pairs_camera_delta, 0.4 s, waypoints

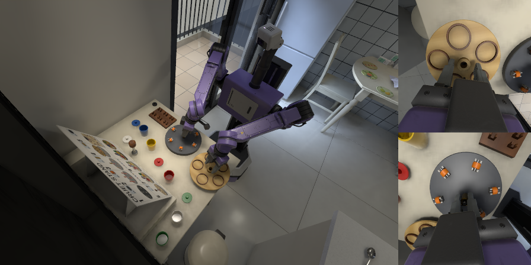R -82 3 1017, -34 55 77, 15 -77 62, 17. L 59 167 912, -28 66 70, -53 -71 45, 48. Base. Camera 885, 14 -60 -79

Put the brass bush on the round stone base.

R: position x=-2 y=+3 z=+5 rotation rx=+0.2 ry=-0.2 rz=+0.2 grip=-17 | L: position x=-1 y=+0 z=+0 rotation rx=+0.0 ry=+0.0 rz=+0.0 | base forward=+0 left=+0 turn_left=+0.0
